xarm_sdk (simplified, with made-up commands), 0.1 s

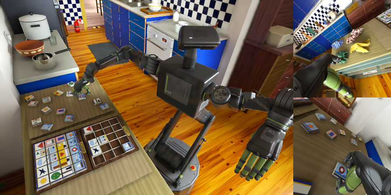R 373 -583 25, -1 1 -100, 88 -47 -1, 33, tips 15 14 109, 16 80 110, 6 44 74, -10 40 66, -21 39 59. L 325 430 311, 0 0 -100, -100 0 0, 96, tips 15 12 123, 21 -106 124, 4 -106 125, -13 -107 122, -28 -104 102. Base. Camera 797 399 813, -59 -52 -62, -68 73 4
right.set_servo_cartesian([372.9, -582.6, 25.1, -179.5, -0.2, 62.2])
right.set_gripper_position(290)
right.move_thumb(15.2, 14.0, 108.5)
right.move_index(15.5, 79.8, 110.0)
right.move_middle(6.4, 43.6, 74.2)
right.move_ring(-9.7, 40.2, 65.9)
right.move_little(-21.0, 39.3, 59.4)
left.set_servo_cartesian([325.0, 429.6, 311.5, -179.9, -0.1, -89.9])
left.set_gripper_position(850)
left.move_thumb(15.0, 12.0, 123.1)
left.move_index(21.1, -105.6, 124.2)
left.move_middle(4.0, -106.2, 125.3)
left.move_ring(-12.6, -106.9, 121.5)
left.move_little(-28.2, -104.3, 102.2)
base.move(0.0, 0.0, 0.0)

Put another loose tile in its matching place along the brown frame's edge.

right.set_servo_cartesian([373.0, -583.9, 17.7, -179.6, -0.2, 61.2])
right.set_gripper_position(286)
right.move_thumb(15.4, 14.5, 109.1)
right.move_middle(6.4, 43.4, 73.8)
right.move_ring(-9.8, 40.2, 65.2)
right.move_little(-21.5, 39.6, 59.3)
left.set_servo_cartesian([324.8, 429.4, 311.6, -180.0, -0.1, -89.9])
